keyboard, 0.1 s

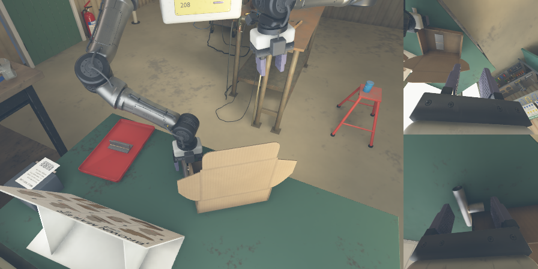R -54 734 605, 0 100 0, 98 0 20, 74. L 180 355 622, 14 99 3, 97 -14 19, 40. Base. Camera 1605, -1 70 72, 100 1 0

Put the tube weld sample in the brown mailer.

R> f2
